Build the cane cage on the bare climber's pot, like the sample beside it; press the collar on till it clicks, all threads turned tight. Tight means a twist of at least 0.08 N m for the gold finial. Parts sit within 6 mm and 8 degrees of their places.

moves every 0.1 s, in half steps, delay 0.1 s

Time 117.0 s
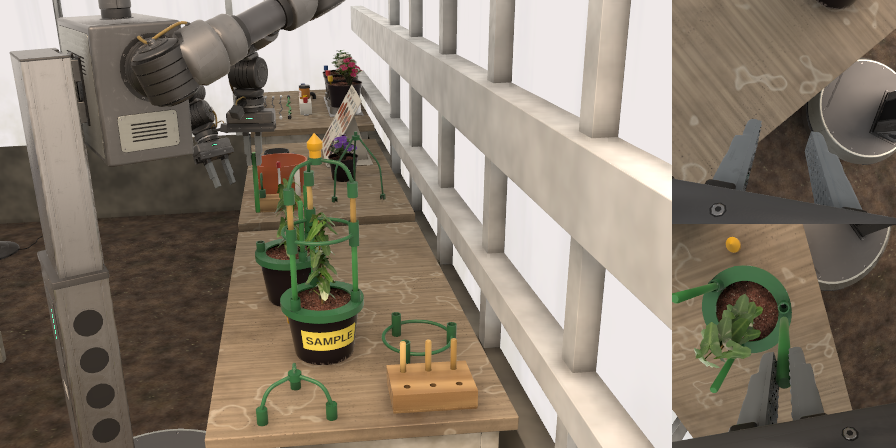C520 R443619674499600500400499503011e487519645 L411652754534587463427500432040e338556794

R501564498
R501536498
hold
hold
hold
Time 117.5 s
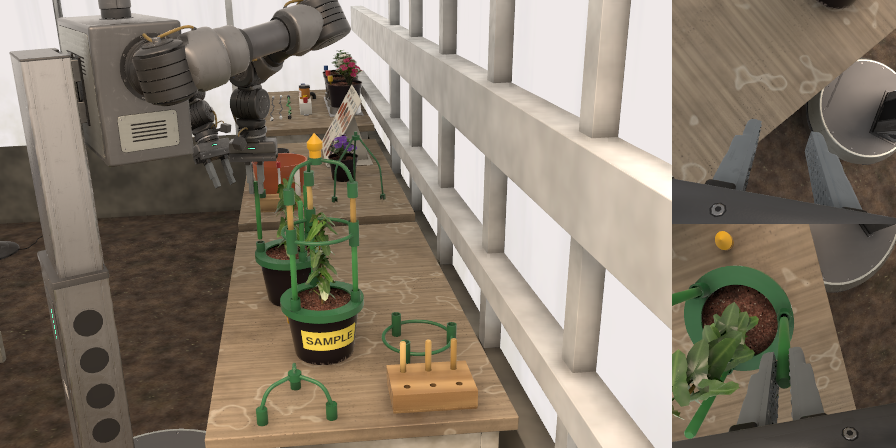C520 R443634674500600500400500503011e488532648 L411652754534587463427500432040e338556794

hold
R500504500
R500512500
R498520499e498512506
R498526499e497516507
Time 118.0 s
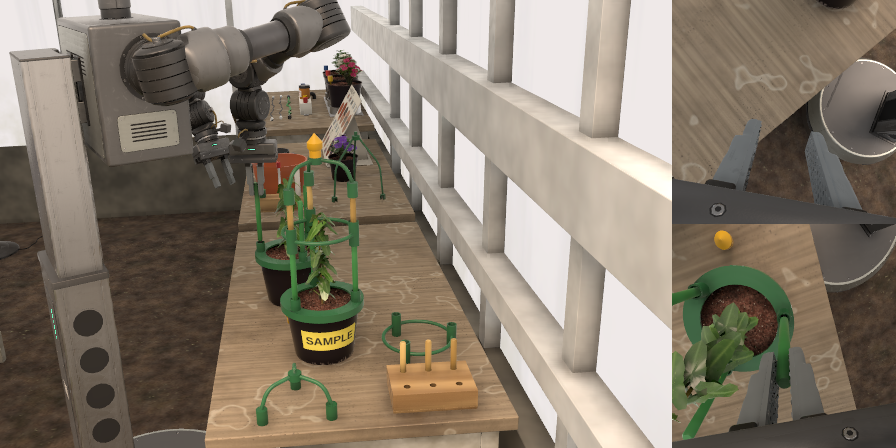C520 R443635674500600500400500503011e488533649 L411652754534587463427500432040e338556794

R500528500
R500528500
R501522498
R501514498500500500519
hold
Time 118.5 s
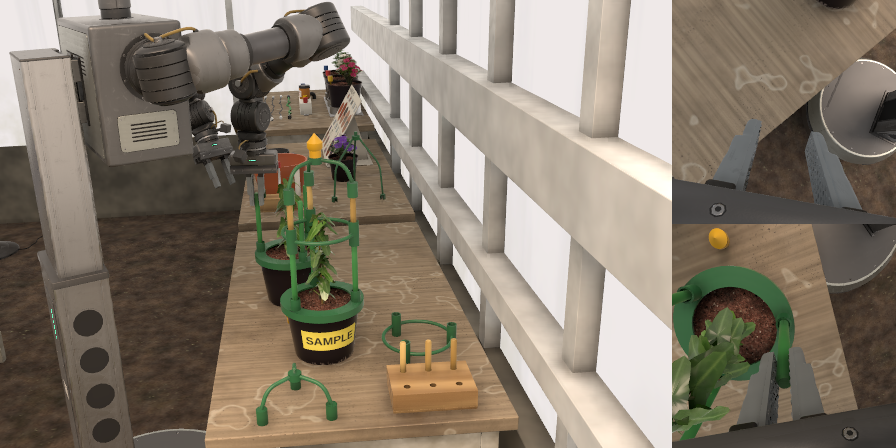C520 R443642674500600500400500503011e487538650 L411652754534587463427500432040e338556794

R500500500
hold
hold
hold
hold
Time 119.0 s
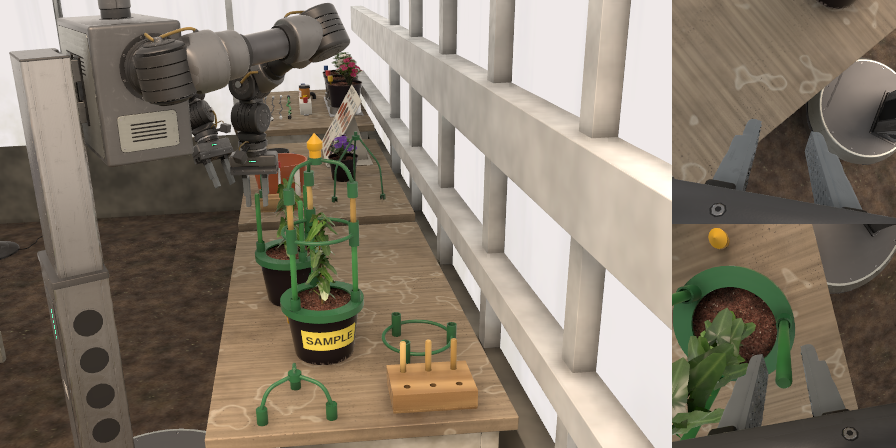C520 R443642674500600500400500503030e487538650 L411652754534587463427500432040e338556794

hold
hold
hold
R500474500
R500444500
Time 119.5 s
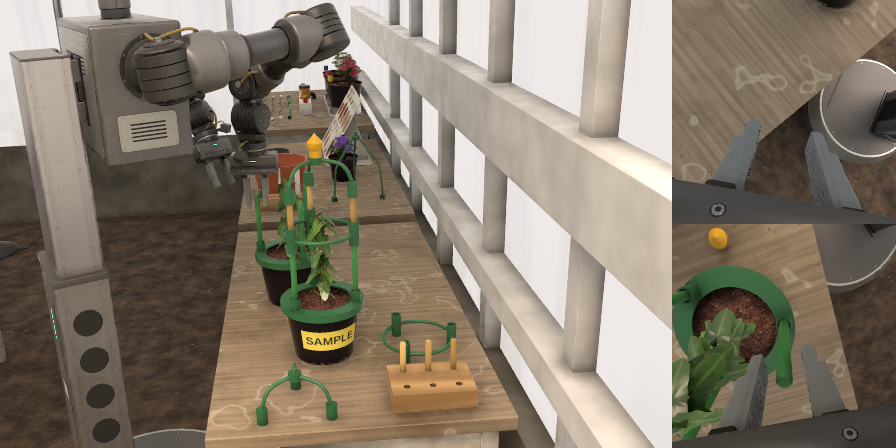C520 R443642674500600500400500503030e487538650 L411652754534587463427500432040e338556794

R501412498
R506398496500500500516e500408470
R533406484500494500500
R565432471500488500500
R593468459499482502500
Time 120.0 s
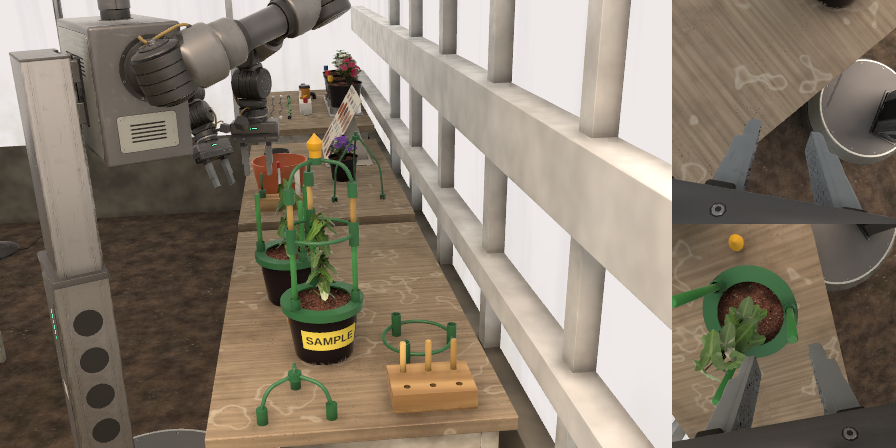C520 R447620673500600500400500500046e488521643 L411652754534587463427500432040e338556794

R606496454499480502500
R613508450498480499500
R612510452501480498500e542504407
R609508453500480500500e535502408
R609508453500478500500
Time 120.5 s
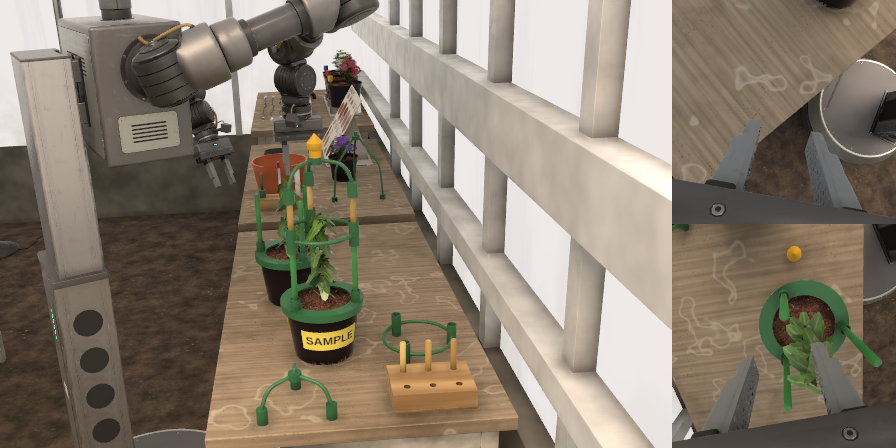C520 R474619661500600500401500483046e501518619 L411652754534587463427500432040e338556794

R609508453500478500500
R612510452501478498500
R612510452499480497500
R609508453499480497500e509504443
R606506454500480500500
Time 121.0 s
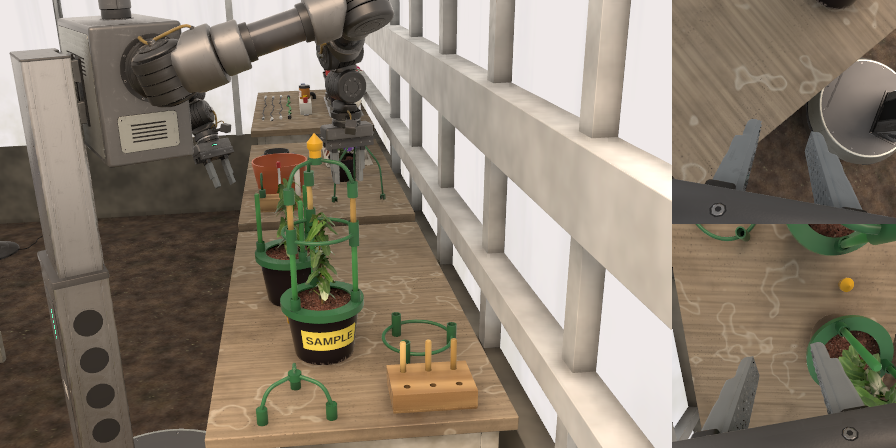C520 R502622649500600500406499466046e507521598 L411652753534587463427500432040e338556794

R609508453500478500500e509522447
R611512449501478498500e510532452
R608516446501476498500e510540456
R599524440501476498500e509538465
R586536435500474500500e508546466
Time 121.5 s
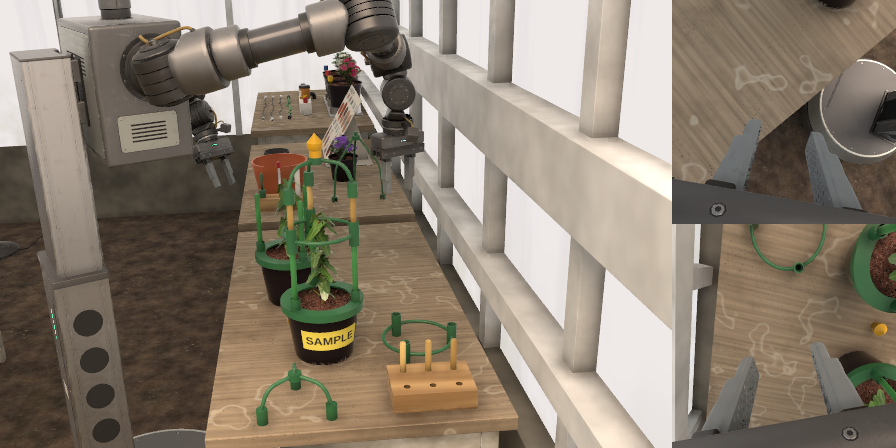C520 R529625636499600500414499448046e510526586 L411652754534587463427500432040e338556794

R571550426499472497500e506544466
R551564420499470497500e504554454
R524576417501470498500e501558442
R503584416500472500500
R482584420500476500500
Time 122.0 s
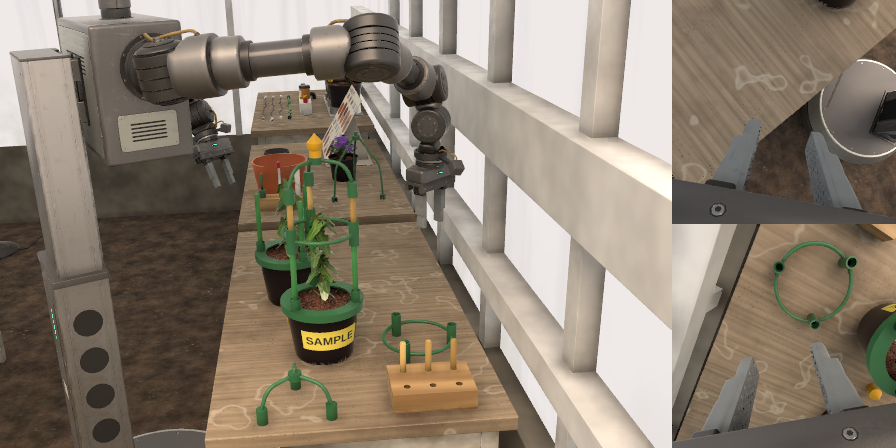C520 R542640617499600500430500429046e511539575 L411652754534587463427500432040e338556794

R467586423501476498500e488554432
R457586427501478498500e484558430
R455586431500480500500e482556440
R455586431500480500500e479556443
R457586432500480500500e478556449
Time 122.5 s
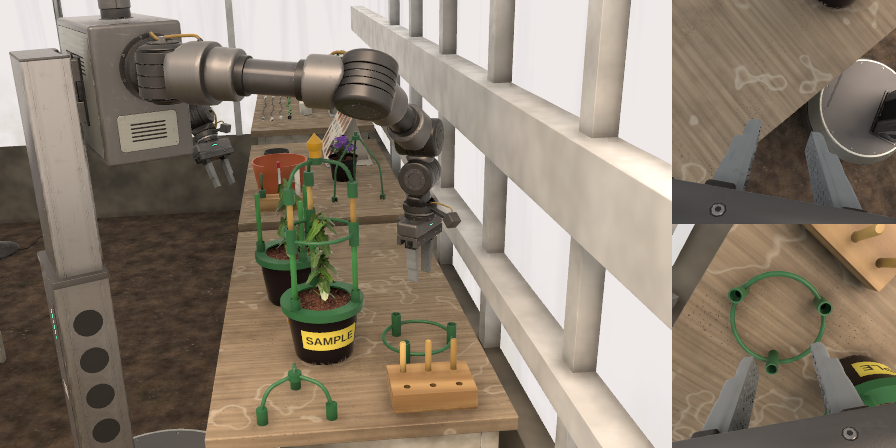C520 R534662598499600500445500417046e508553560 L411652754534587463427500432040e338556794

R461590438500482500500
R468594452500486500500
R480582470501490498500
R491562490
R497536497
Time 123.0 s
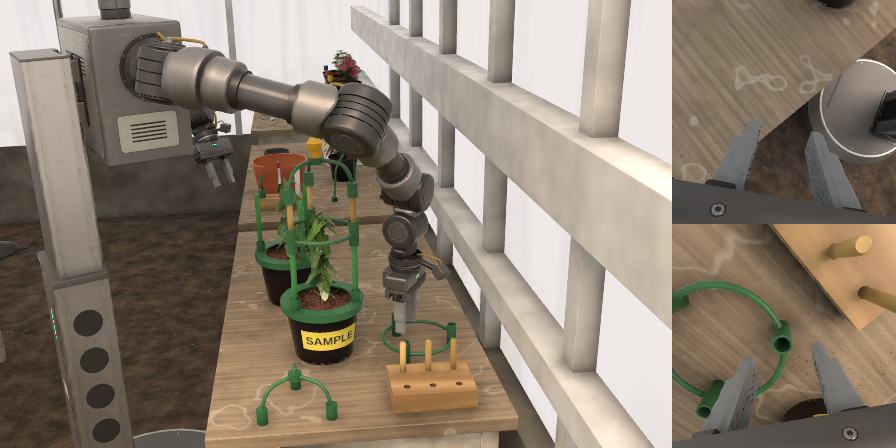C520 R526683586500600500456500410046e503566552 L411652753534587463427500432040e338556794

hold
hold
hold
hold
R500516504
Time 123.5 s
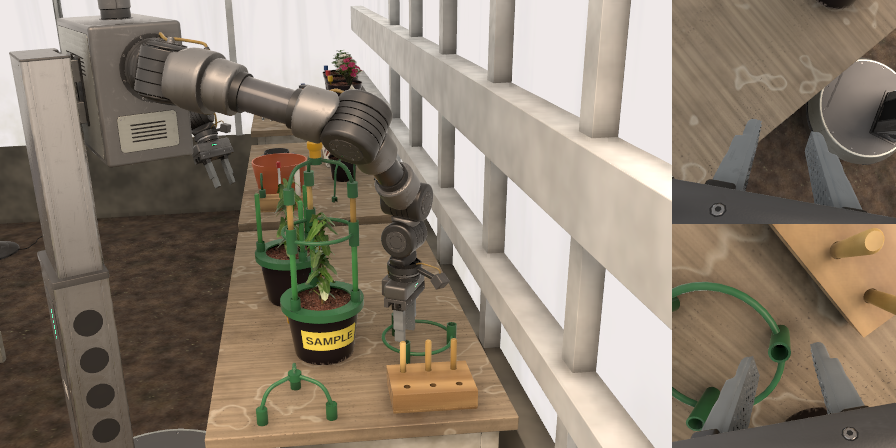C520 R526686586500600500456500410046e503569553 L411652754534587463427500432040e338556794

R499534508
R499550506
R501550503
R500544500
R500534500500500500460
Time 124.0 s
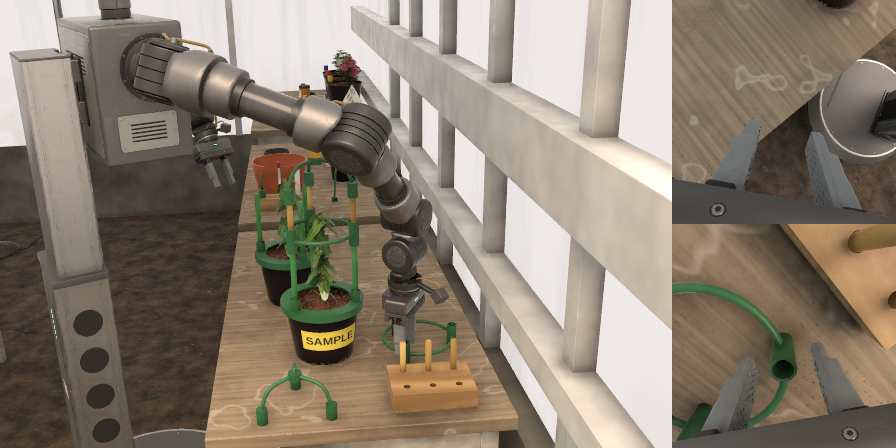C520 R526696587500600500456500410046e503576557 L411652754534587463427500432040e338556794

R498522499500500500460
R500512500500500500460
R500504500500500500462
hold
hold
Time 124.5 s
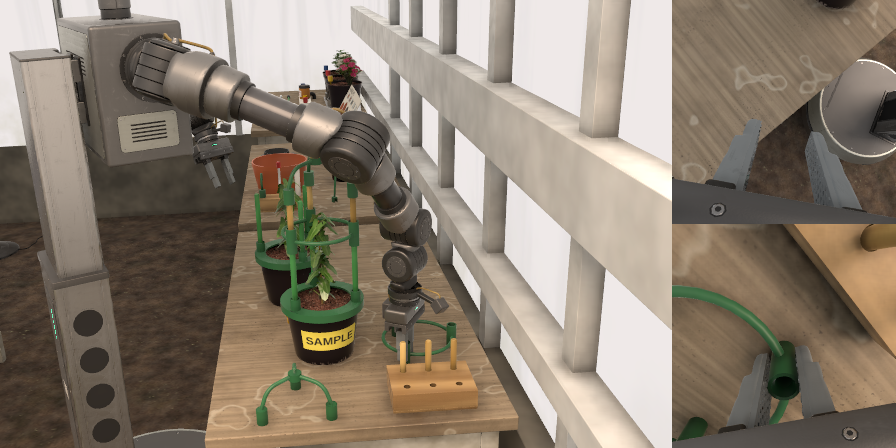C520 R526700587500600500456500410021e502580560 L411652754534587463427500432040e338556794

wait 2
R500476500
R498448504500498500500
R499418517500494500500
R497402532500490500500
R497398549500486500500
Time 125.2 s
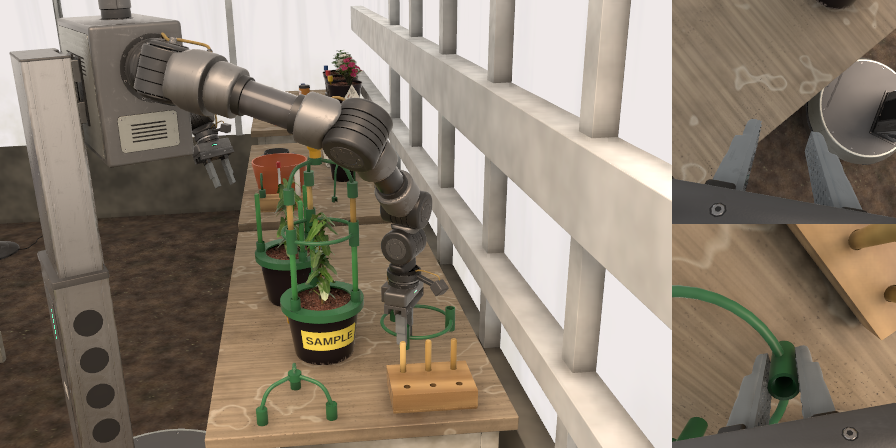C520 R526689589500600500458500409021e503573556 L411652753534587463427500432040e338556794

R495402563500482500500
R494406571499478502500e519446528
R495408572499478502500e518446534
R495406572500478500500e518442538
R494406571500478500500
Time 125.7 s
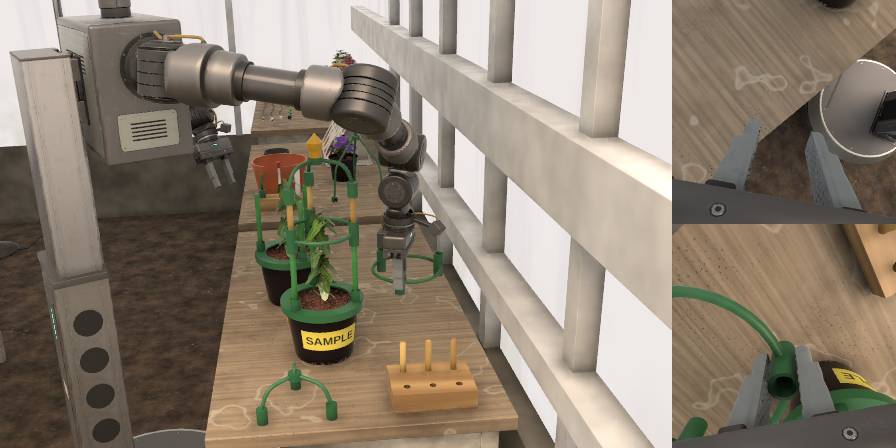C520 R524664605500600500474500403021e507559559 L411652754534587463427500432040e338555794

R493406569500478500500
R495406572500478500500
R494408569499478502500
R493410569499478502500
R485408570500476500500e503438554
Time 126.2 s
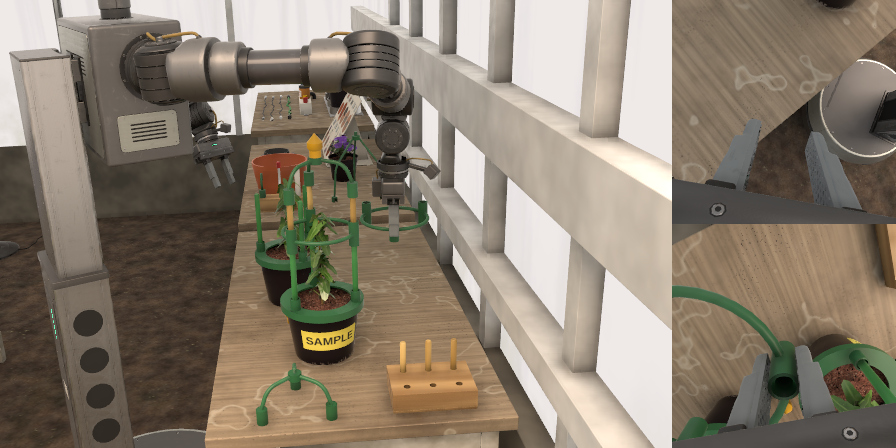C520 R523641623500600500493500400021e510545569 L411652754534587463427500432040e338556794

R475412570500476500500
R460418568500476500500
R445424568502474501500e493434553
R428436561500474500500e489434556
R414448555499474502500e489444552
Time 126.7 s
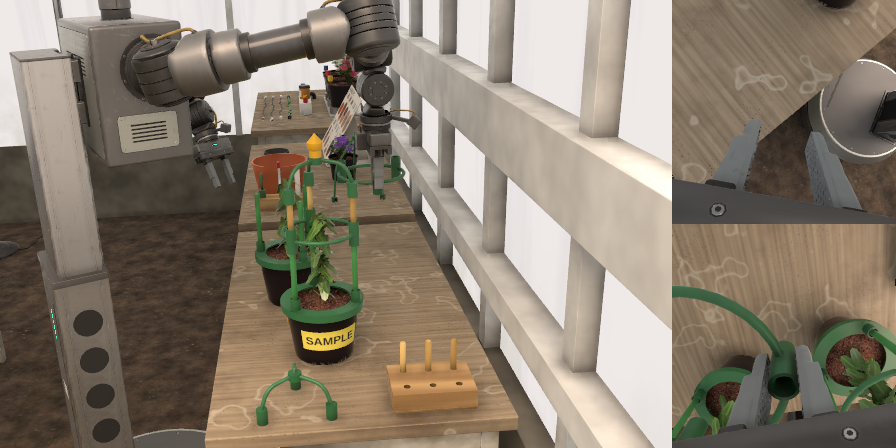C520 R514620640501600500515500401021e510530582 L411652754534587463427500432040e338556794

R402462547499476502500
R397470543501478503500
R395478538502478501500
R392482534500478500500
R393492533499478502500
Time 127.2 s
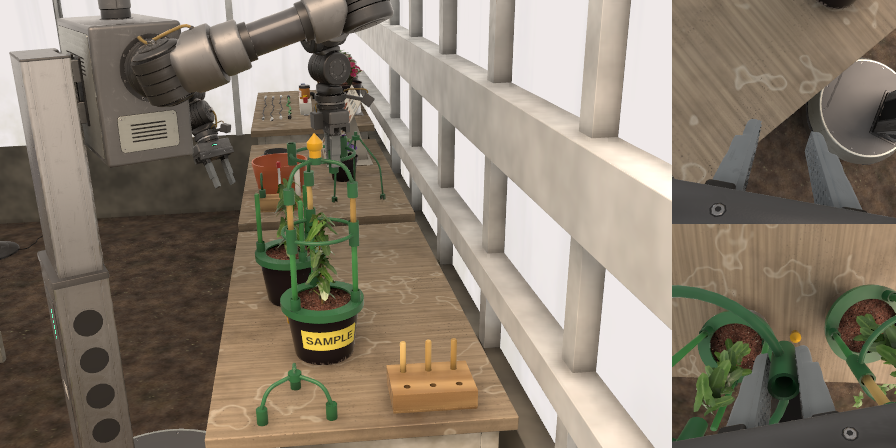C520 R489611651501600500535500406021e507520596 L411652754534587463427500432040e338556794

R397508532499480502500
R429548524501486503500e493530569
R464580513
R490586502502498501500
R501566498
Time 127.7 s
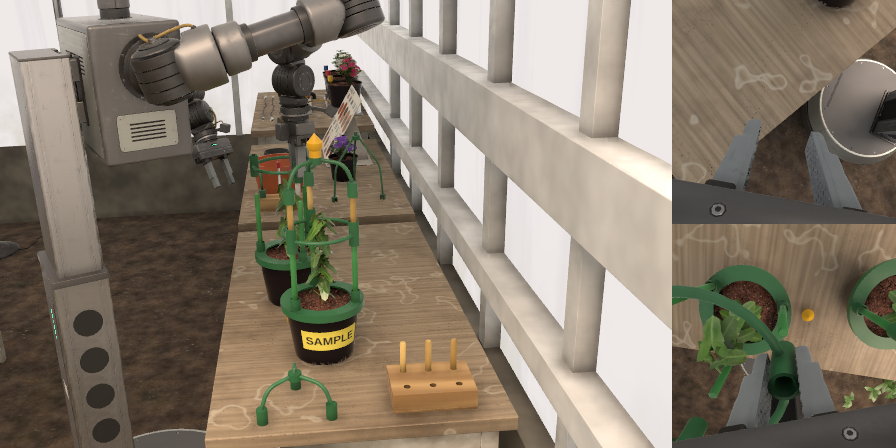C520 R470621657500600499546500411021e505524614 L411652754534587463427500432040e338556794

R501534498
R498512499500500500500
hold
hold
hold
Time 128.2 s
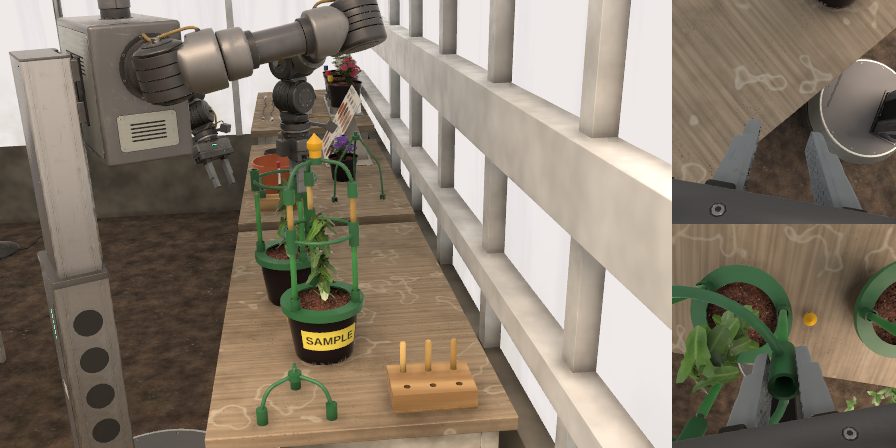C520 R470628657500600500547500411021e506532616 L411652754534587463427500432040e338556794

hold
hold
R500498500
hold
R500498500
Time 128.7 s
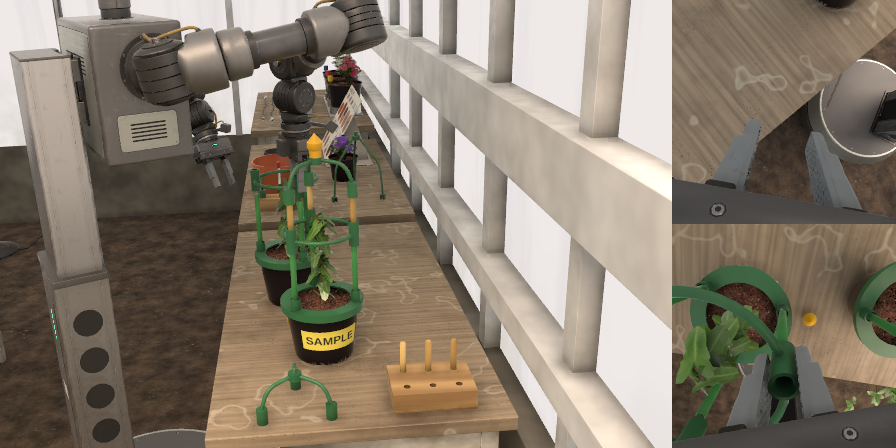C520 R470628657500600500547500412021e506532616 L411652754534587463427500432040e338556794

hold
hold
R500506500
R502514501499500502500
R500524500
R500528500
